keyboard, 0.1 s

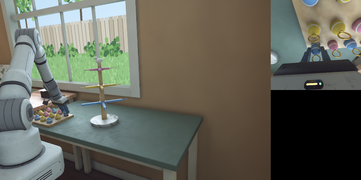R -508 437 1249, 18 93 32, -87 0 49, 34. Camera 487, -1 24 97, 100 5 0

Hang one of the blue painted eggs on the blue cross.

> d3 r10 s7 e2 x5
